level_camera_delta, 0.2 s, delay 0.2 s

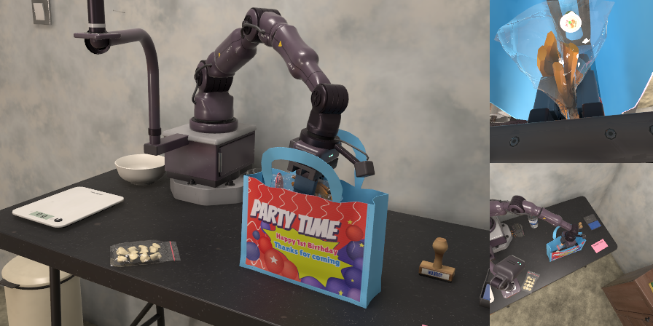R 119 334 922, -16 98 11, -55 0 -83, 12. Camera 504, 1 29 96, 100 -2 0

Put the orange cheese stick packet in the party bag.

R506558500499500497498
